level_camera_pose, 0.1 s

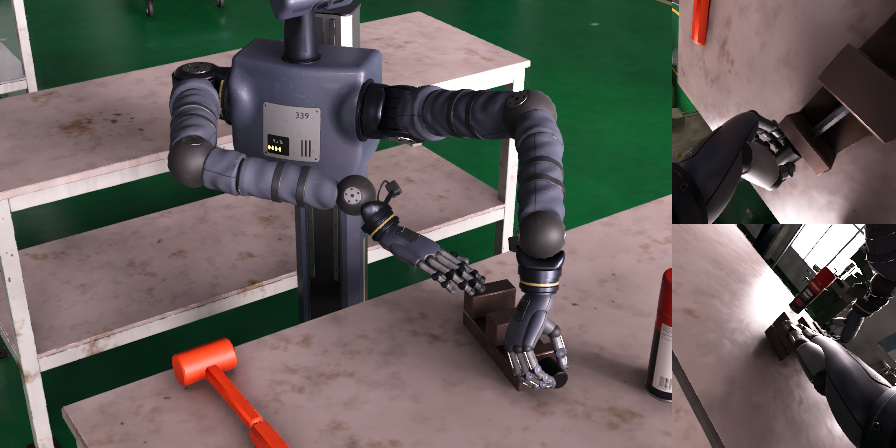R 154 1026 1601, 19 97 -17, 84 -26 -48, 30, tips 56 104 74, 27 145 95, 4 153 102, -17 145 97, -40 123 85. L 323 1008 1344, 56 81 -16, 80 -49 35, 24, tips 13 -29 123, 21 -68 125, 4 -68 125, -13 -63 122, -28 -64 109. Camera 1064, -1 48 88, 100 2 0
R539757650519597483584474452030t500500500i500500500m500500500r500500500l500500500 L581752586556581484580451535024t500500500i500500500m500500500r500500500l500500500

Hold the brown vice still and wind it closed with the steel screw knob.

R538757650518597484584476451028m499494506r500500499 L581753586529592474590483539010t506469488i499520493m500512496
